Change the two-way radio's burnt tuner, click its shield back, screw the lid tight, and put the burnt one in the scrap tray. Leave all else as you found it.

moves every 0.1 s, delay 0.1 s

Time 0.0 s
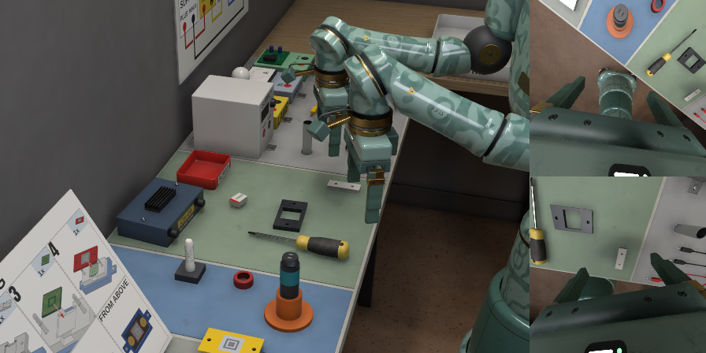C532 R530698597500600500486500599110e602644590 L536675508500600501487499599110e602638483

hold
R504499502 L500497500
R509497504 L500492500
R518494509 L500487500
R529491514 L501483500
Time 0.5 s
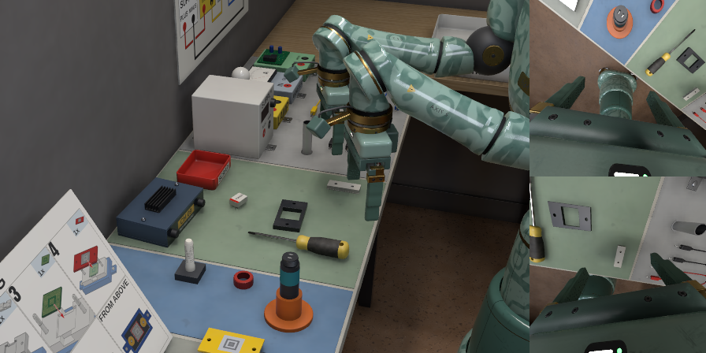C532 R532697598500600500486500599110e603645590 L536673508500600501487499599110e602638484

R539489519e536509515 L501483501
R545488523e541508519 L501486501
R547487525e543506521 L501491501
R548486524e543503520 L501496500
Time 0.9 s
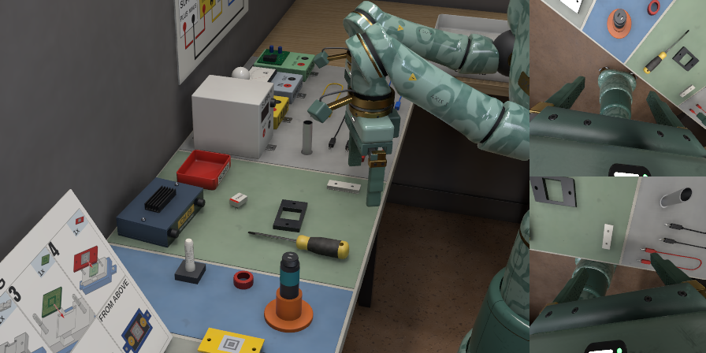C532 R548693607499600500486500599110e617648595 L536667508500600501487499599110e602637488

R549486524e544500520 L500499499
R549486524e544496519
R549487525e544493517
R549487525e544491513
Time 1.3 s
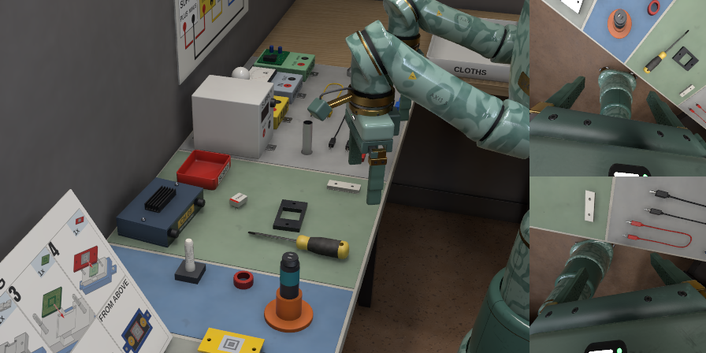C532 R568687617499600500486500599110e636648603 L536666508500600501487499599110e602637489

R546487524e541489510
R541488521e536488506
R532491516e527490503
R522494511e518493501
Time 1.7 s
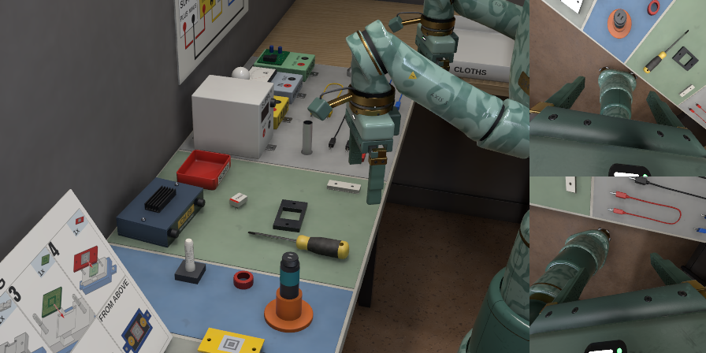C532 R587682626499600499486500599110e653644607 L536666508500600501487499599110e601637489

R512497506e510496501
hold
hold
hold
B501500498
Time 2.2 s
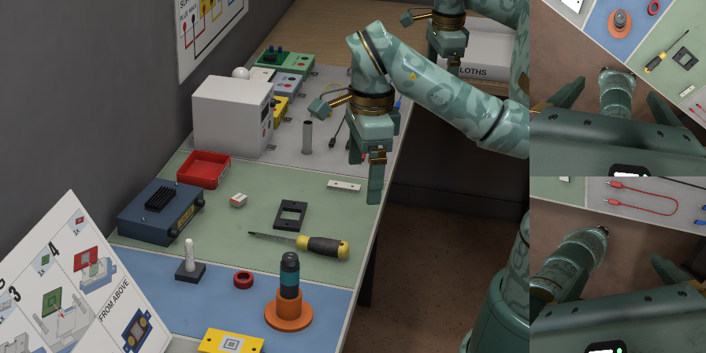C532 R591681628500600500486500599110e658642607 L536667508500600501487499599110e602637489

B505499493
B511498485
B517498478
B521497472
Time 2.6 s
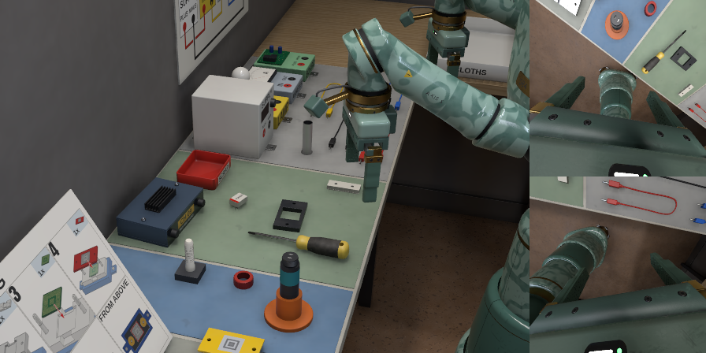C532 R591681629499600500488500599110e657642607 L534666510500600501489499599110e598637490

B525496466
B529495461
B532495457
B533494455
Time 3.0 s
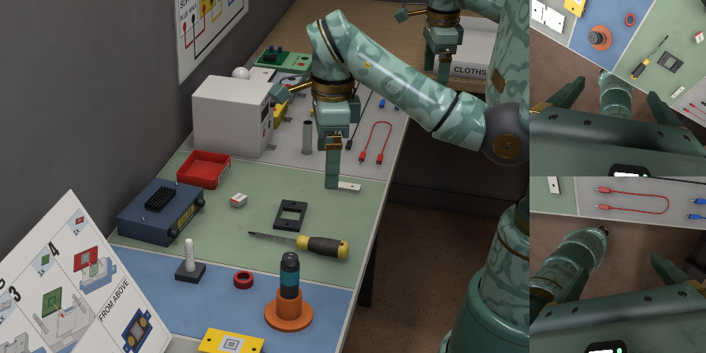C532 R589681634500600500498500600110e653642605 L521666521500600501499499600110e583637495

B534494454
B534494454
B533494455
B531494457
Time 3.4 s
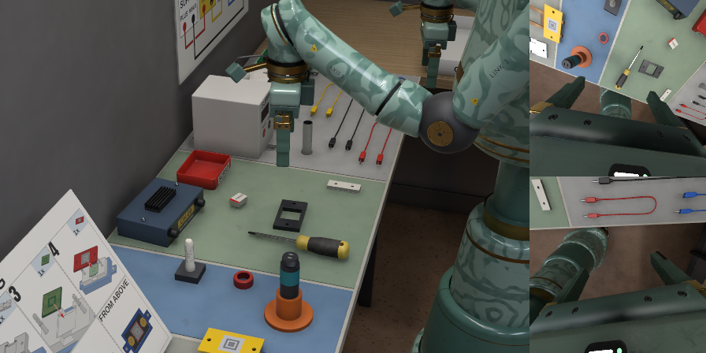C532 R587681641500600500511500599110e647642603 L504667538500600501512499599110e563637504

B529495461
L501499500 B525496466
B521497473
B516498479
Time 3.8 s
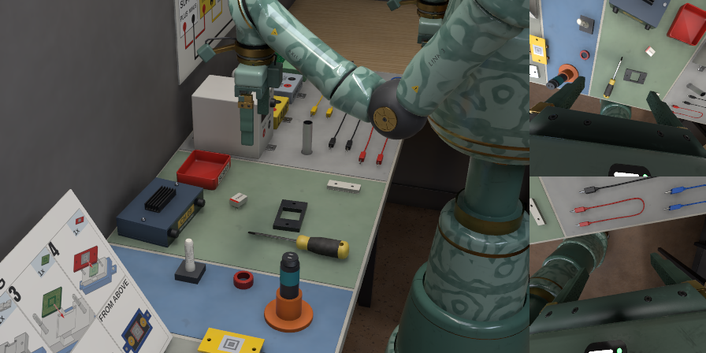C532 R586681647500600500523500597110e642642603 L492667555500600501524499597110e547637514

B510499486
B505499493
hold
hold
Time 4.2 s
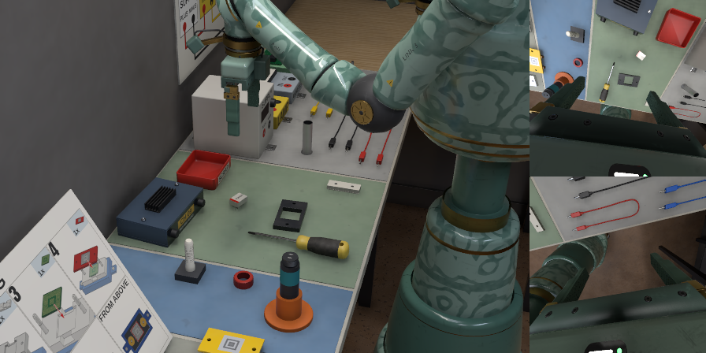C532 R586681650500600500527500596110e640642603 L488667562500600501528499596110e541637518

hold
hold
hold
R500502500 L500502500
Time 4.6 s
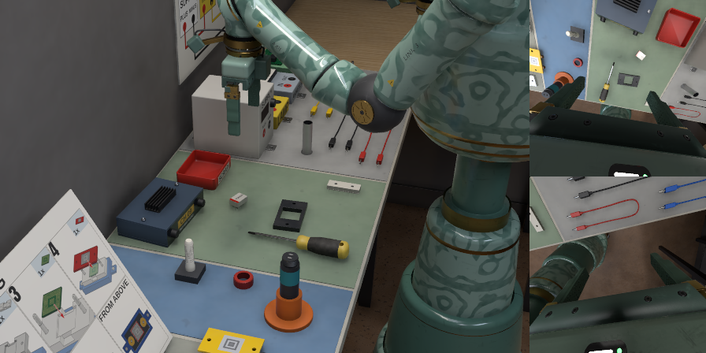C532 R586681650500600500527500596110e639642603 L488666562500600501528499596110e541637518

R500506500e500506500 L500506500e500507500
R500512500e501513501 L500512500e501513502
R500517500e501518501 L500517500e501520503
R500521500e499520498 L500521500e500522500
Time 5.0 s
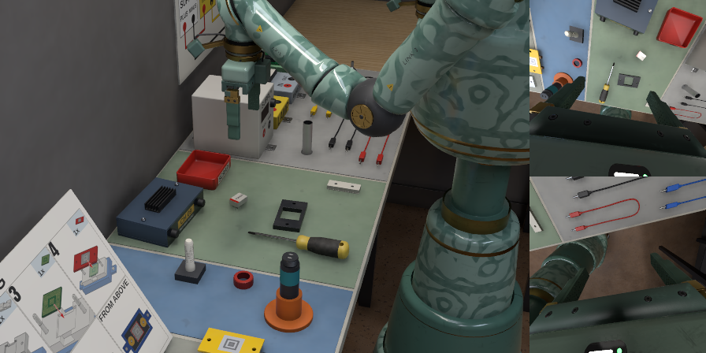C532 R586684650500600500527500596110e639645603 L488669561500600501528499596110e541640518

R500525500e497522495 L500526500e498523496
R501526500e496522494 L500527500e498523495
R500524499e498521497 L500524500e499523498
R500522499e499521499 L501521500e500523501
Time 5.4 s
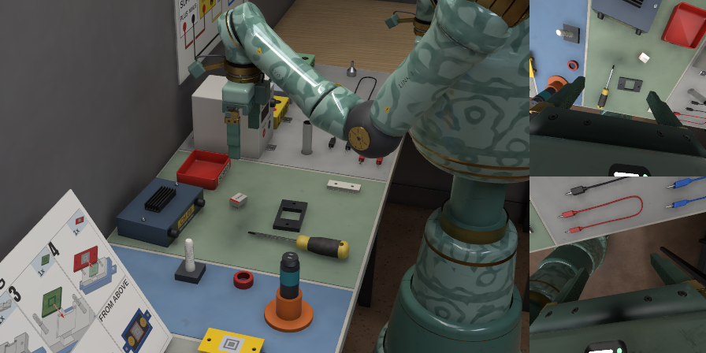C532 R586694650500600500527500596110e638653601 L488680562500600501528499596110e540650517

R500521500e499521500 L501521500e501523502
R501521500e499521499 L500522500e500523501
R500521500e498521499 L500523500e500523501
R500521500e499521500 L500521500e500523502
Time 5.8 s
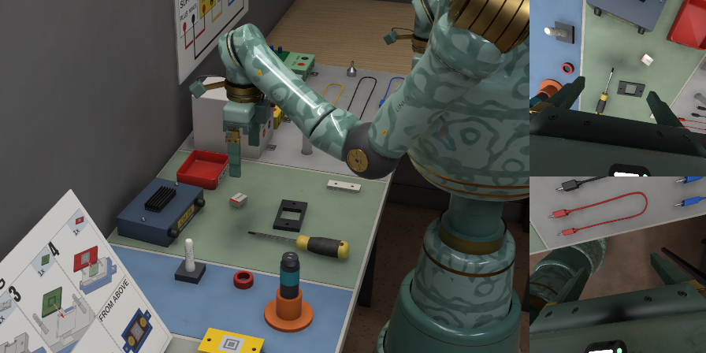C532 R586703650500600500527500596110e638662601 L488689562500600501528499596110e540659517

R500521500e499521500 L500521500e497523498
R501521500e499521499 L500521500e492522492
R500521500e498521498 L500521500e487521487
R500521500e498520499 L499521500e487521487
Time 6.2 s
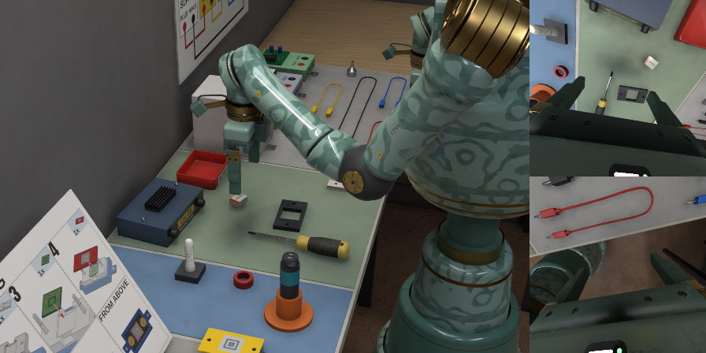C532 R586712650500600500527500596110e637671600 L488698562500600501528499596110e539669516

R500521500e499520499 L500521499e490521490
R501522500e498520498 L501521500e493522493
R501521499e498520498 L500521500e493522494
R500521499e498520498 L499521500e491521493
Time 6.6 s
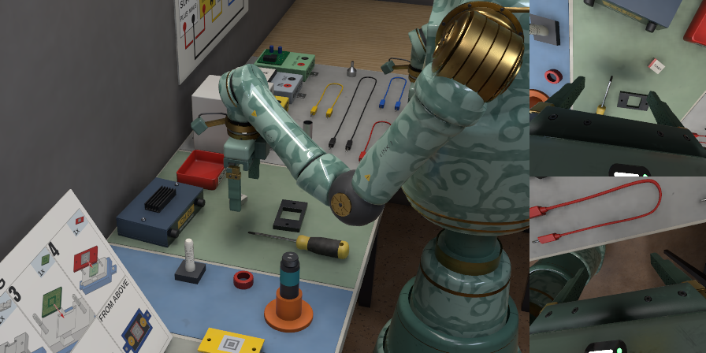C532 R586722650500600500527500596110e637680599 L488707562500600501528499596110e534678511

R500521500e498520499 L500521500e489520491
R500520500e498520499 L500519500e486519488
R500516500e500519502 L500516499e482517486
R500511500e501515503 L500511499e481511485
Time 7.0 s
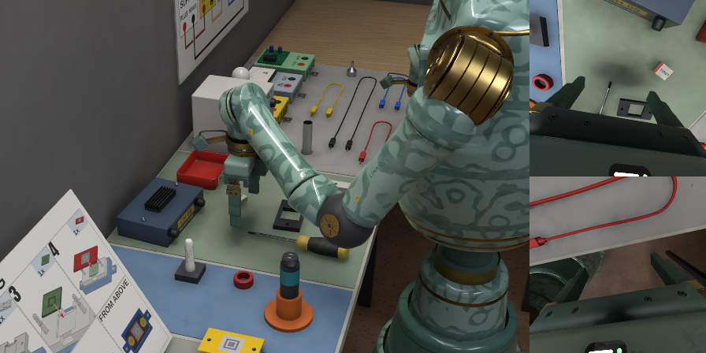C532 R586731650500600500527501596110e636688598 L488716562500600501528499596110e530687508

Re501508502 L500505500e484502487
Le490497492
hold
hold
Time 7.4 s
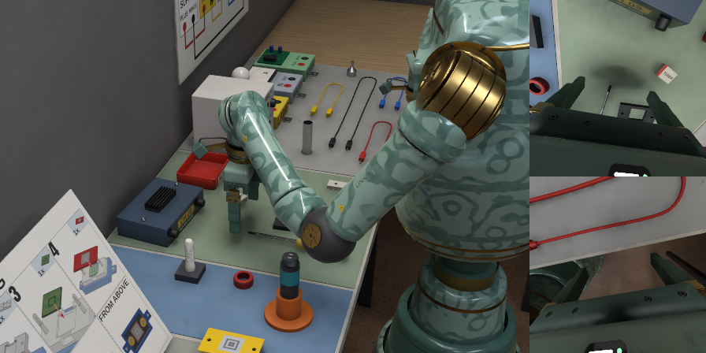C532 R586733650500600500527500596110e637692599 L488719562500600501528499596110e523689503

R500501500
hold
Le494496494
Le483488486
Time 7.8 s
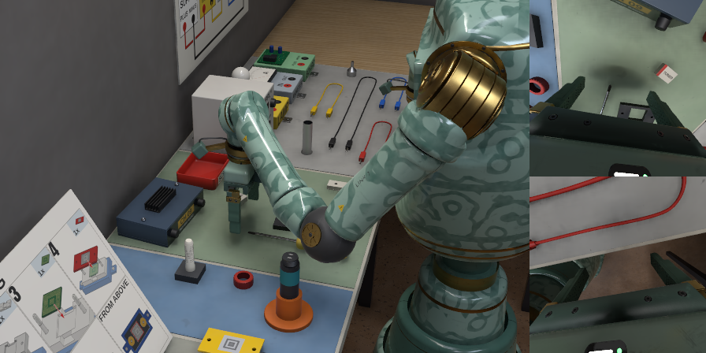C532 R586733650500600500527500596110e636692599 L488719562500600501528499596110e523689503

Le476482481
Le475479481
L500499500e475477483
Le478478486
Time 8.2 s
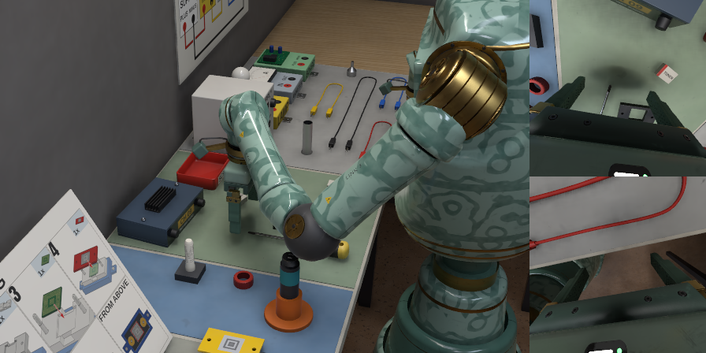C532 R586733650500600500527500596110e636692599 L488719561500600500528500596110e515682496

hold
hold
hold
L495498501500500500482
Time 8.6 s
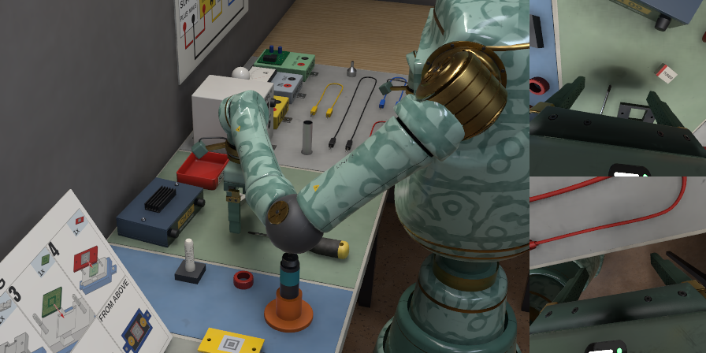C532 R586733650500600500527500596110e636692599 L488719562500600500528499596110e509677493

L487496502500501500500
L476491504
L467487505500502500500
L459484507500503500500
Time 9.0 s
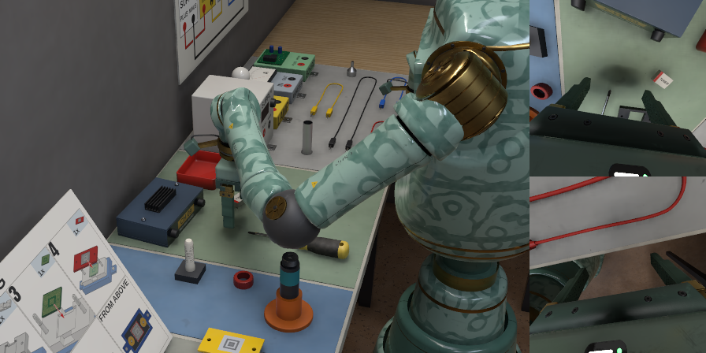C532 R586733650500600500527500596110e636692599 L483717562501600500529499596092e507675495

L453483508500503501500
L450482508500503501500
L451482508500503501500
L455483507500503501500
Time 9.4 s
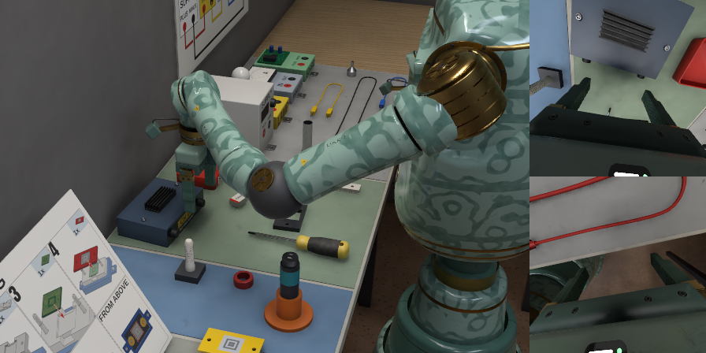C532 R586733650500600500527500596110e636692599 L464711566501600500533500594092e501666504

L461485506500503501500
L472489505
L482493503500501501500
L491497501
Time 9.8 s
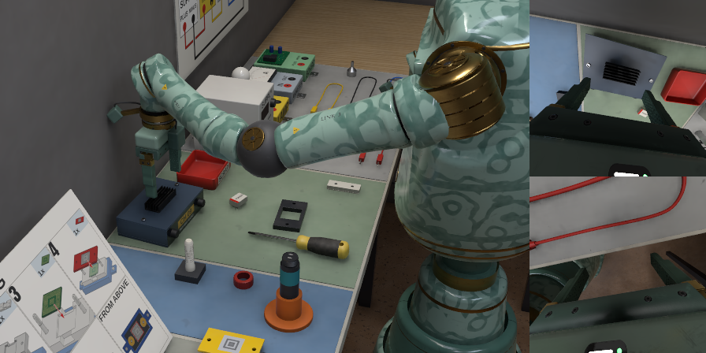C532 R586733650500600500527500596110e636692599 L448705568501600500537500593092e497655516

hold
hold
hold
hold
hold
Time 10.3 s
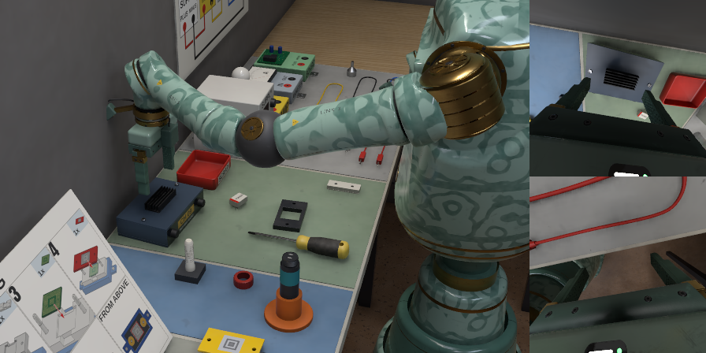C532 R586733650500600500527500596110e636692599 L446704569500600500537500593092e497653518

hold
L501502503
L502506505500501500500
R500500500 L502512505
L501518502
L501521501
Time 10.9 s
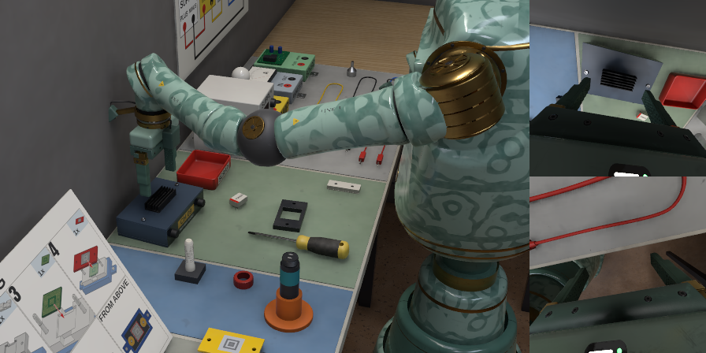C532 R586733650500600500527500596110e636692599 L446707570500600500538500593092e498654519

L500521500
L500517500
L500512499
L500506500
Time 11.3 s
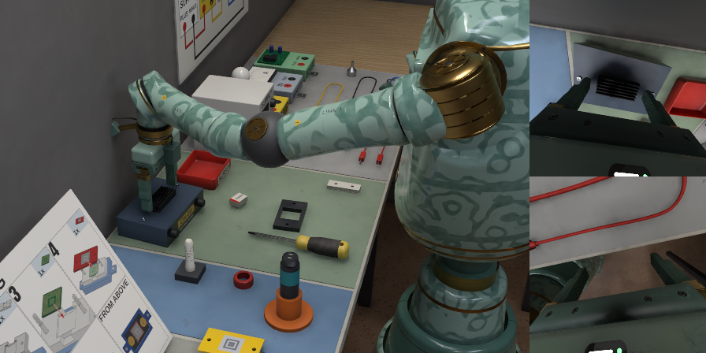C532 R586734650500600500527500596110e636692599 L446715571500600500538500593092e499656521

hold
hold
hold
L501499499500500500460
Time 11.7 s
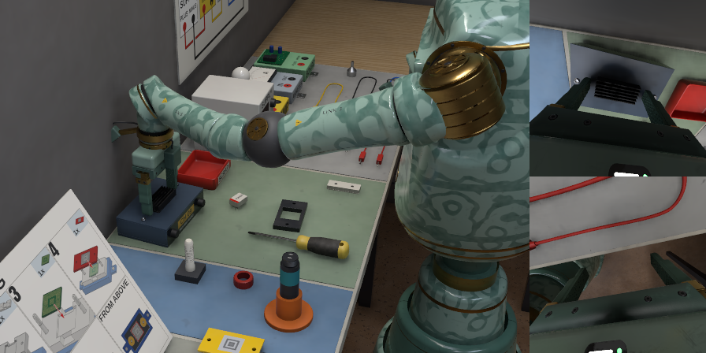C532 R586734650500600500527500596110e636692599 L446717571500600500538500593092e500656522

L501500499500500500460
L500500500500500500460
L500500500500500500490
L502500500500499500490
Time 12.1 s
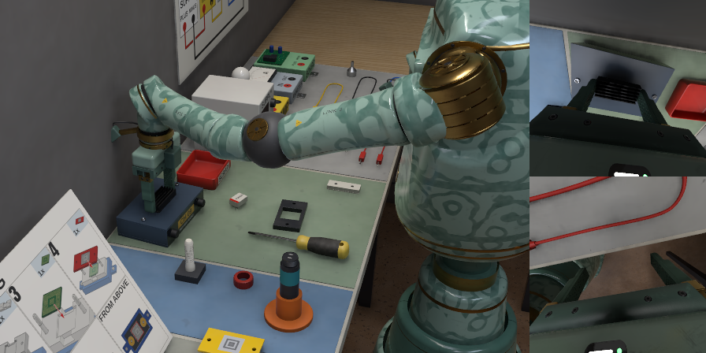C532 R586733650500600500527500596110e636692599 L446717570500600500538500593071e500656522

L506500499501498500490
L512500497501497500500
L518500495500495500500
L520499495500494499500
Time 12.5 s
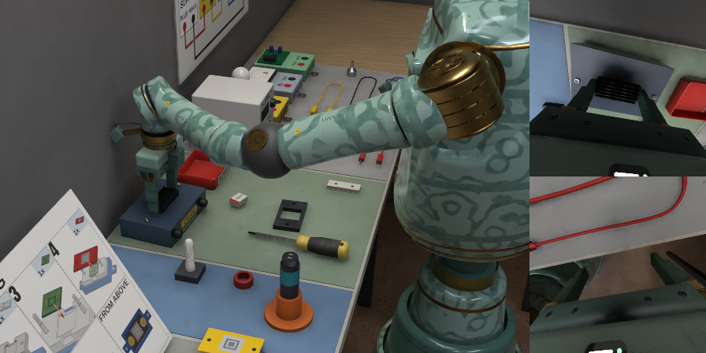C532 R586734650500600500527500596110e636692599 L449717570499600500535500594071e500659518

L515499496500496499500
L509499498500498500500
hold
hold
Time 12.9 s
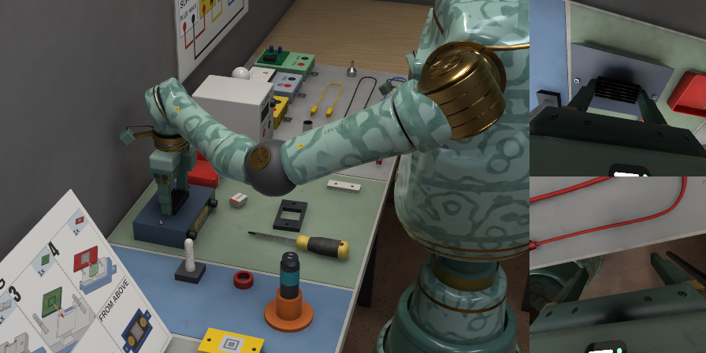C532 R586733650500600500527500596110e636692599 L454717568499600500529500596071e501664513

hold
L501499500500500500500
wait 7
L501499500500500500513
hold
hold
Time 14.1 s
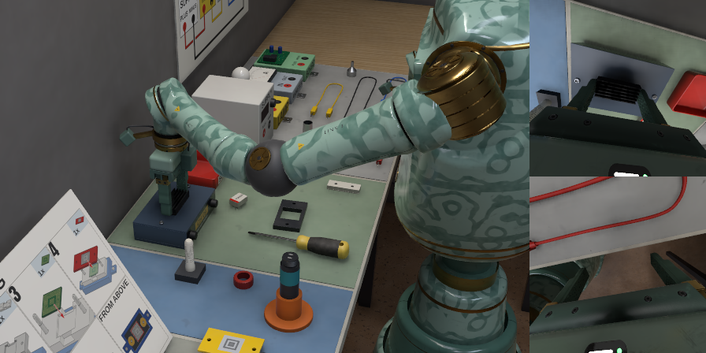C532 R586734650500600500527500596110e636692599 L454717568500600500529500596083e501664513

hold
hold
L500497500500501500500
L501493500500503500500
L502489501500511500500
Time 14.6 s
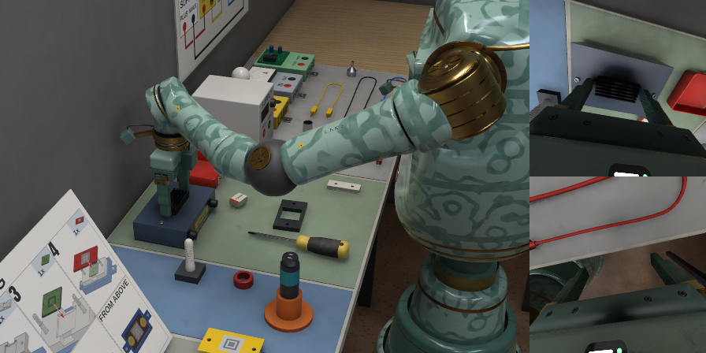C532 R586734650500600500527500596110e636692599 L454716568500600500530500595084e501664513

L502487502500521499500
L501487504500534499500
L501487505500544500460
L502488505500551500460
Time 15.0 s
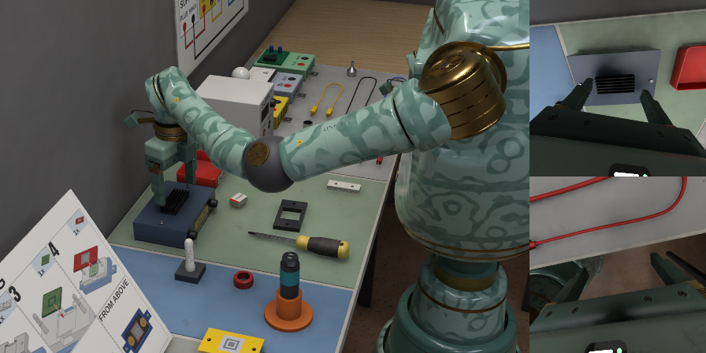C532 R586734650500600500527500596110e636692599 L454711569500600500563500578083e500662513

L502489505500555500460
L502490506500556500476
L502492507500556500500
L503494509499556500500
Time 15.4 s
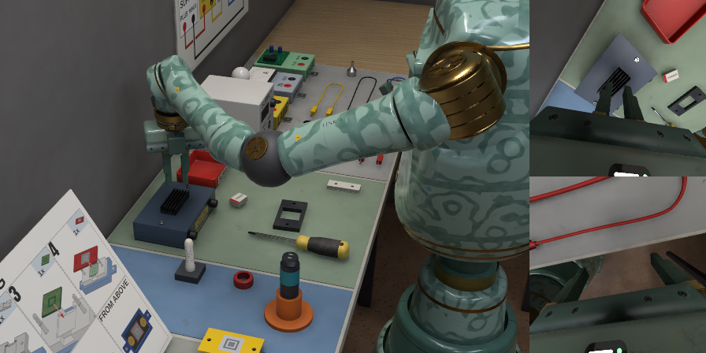C532 R586734650500600500527500596110e636692599 L455706572500600501600500510020e499660514

L504496510499556500500
L504498511500556500500
L503499511500556500500
L503500511500555500500
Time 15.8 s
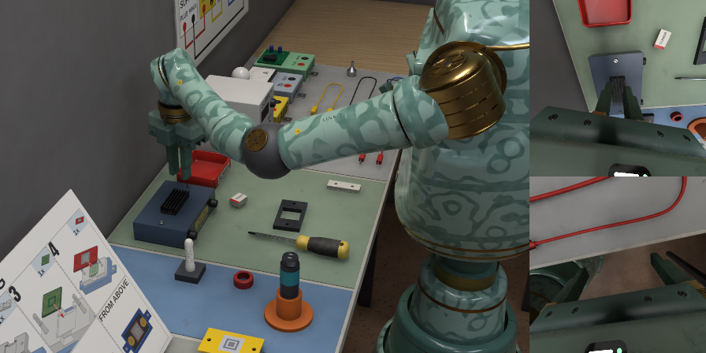C532 R586734650500600500527500596110e636692599 L456705576500600500575500434020e499658517

L503501511500555500500
L503502510500555500500
L503504508500554500500
L503507506500554500500
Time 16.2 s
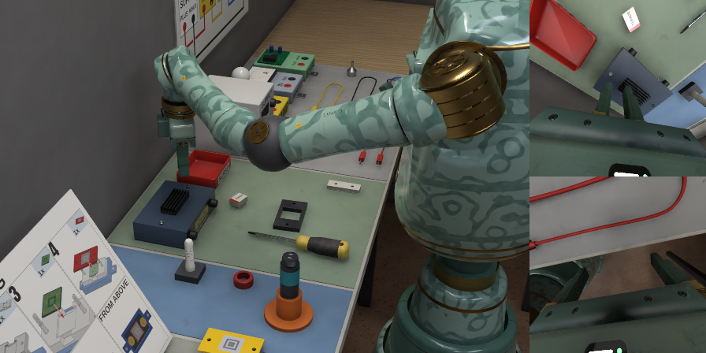C532 R586734650500600500527500596110e636692599 L458706580500600500515500401020e500657521

L502509506500554500500
L502509506500555500500
L502509506500555500500
L502509505500550500500
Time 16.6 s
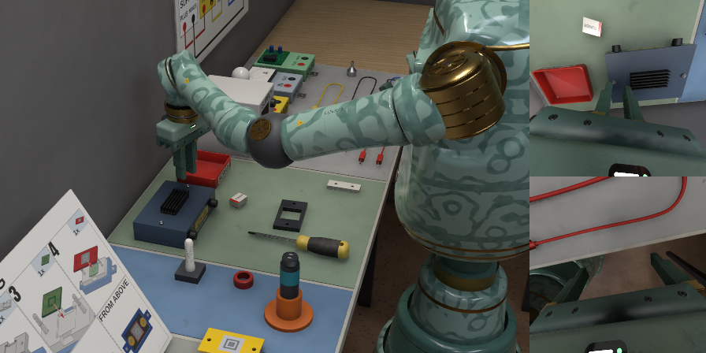C532 R586734650500600500527500596110e636692599 L459710583500600500433500426020e501657524

L501508504500543500500
L501506502500531500500
L500503501500519500500
L500501501500509500500
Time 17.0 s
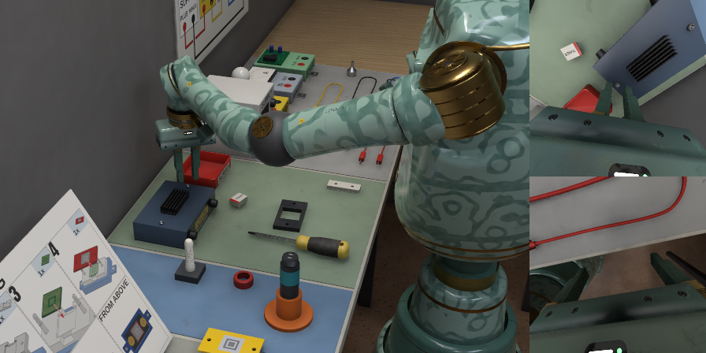C532 R586734650500600500527500596110e636692599 L459713584500600500404500472020e502658526

hold
hold
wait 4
L501500499
L501502499
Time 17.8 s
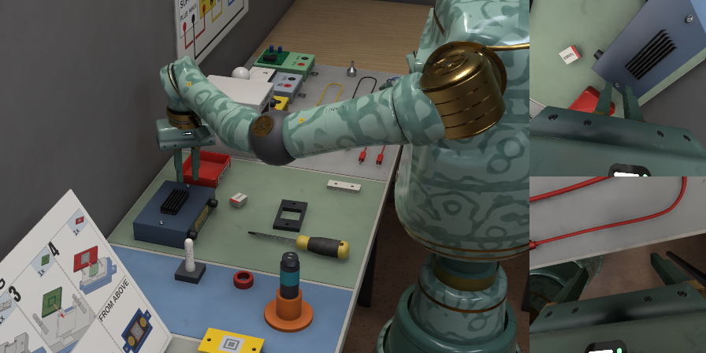C532 R586734650500600500527500596110e636692599 L459713585500600500403500476020e502657526

L500504499
L500505499
L501505499
L501504500
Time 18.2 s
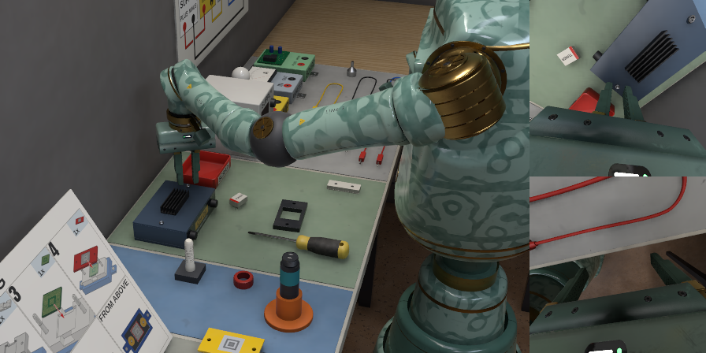C532 R586734650500600500527500596110e636692599 L459715584500600500403500476020e502658526

L500504500
L500504500
L500504500
L500504500
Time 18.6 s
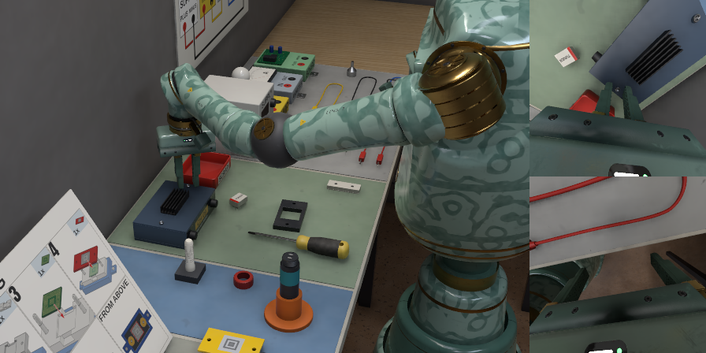C532 R586734650500600500527500596110e636692599 L459717584500600500403500476020e503659526

L500503500
L501502500
L500500500
hold
hold
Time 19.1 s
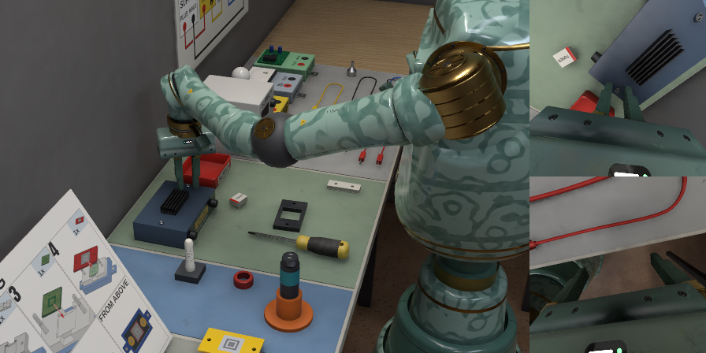C532 R586734650500600500527500596110e636692599 L459717584500600500403500476020e503659527

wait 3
L501499500501476500480
L500498501501452500500
L500499501500440500500
L500499501500439500500
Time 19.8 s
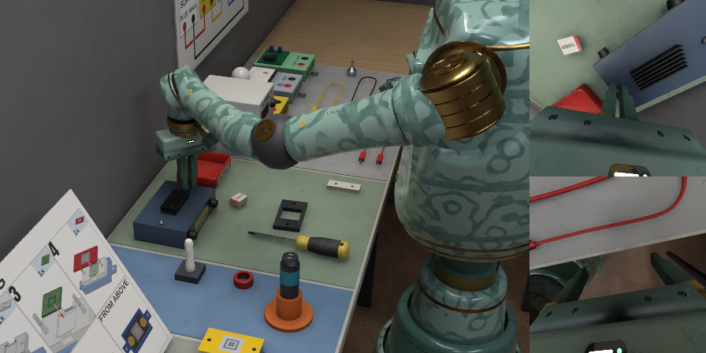C532 R586734650500600500527500596110e636692599 L459717584500600501416501446008e503659527

L500499500500439501500
L500499500500440501500
L500499500500440500500
L500499500500440500500
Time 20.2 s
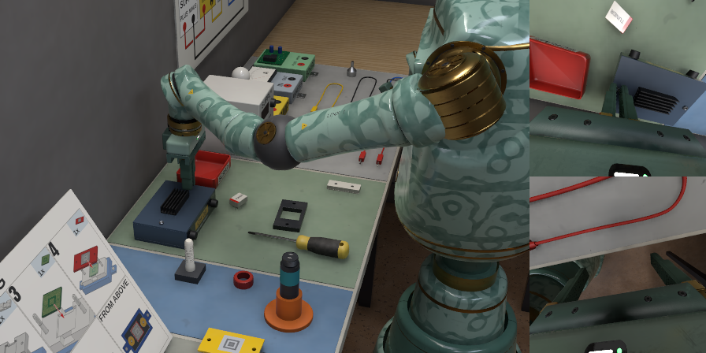C532 R586734650500600500527500596110e636692599 L459717585500600500477500403007e504660527

L500499500500440500500
L500499500500440500500
L500499500500439500500
L500499499500439500500e499500501
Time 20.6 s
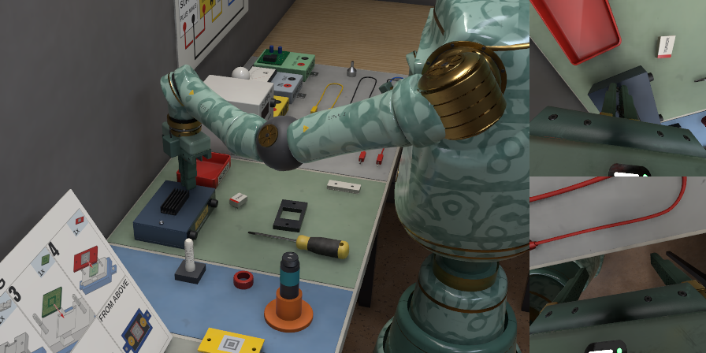C532 R586734650500600500527500596110e636692599 L459717585500600501568500427007e505661528

L500499499500440500500
L500499499500440500500
L500499499499440500500
L501499499499439500500
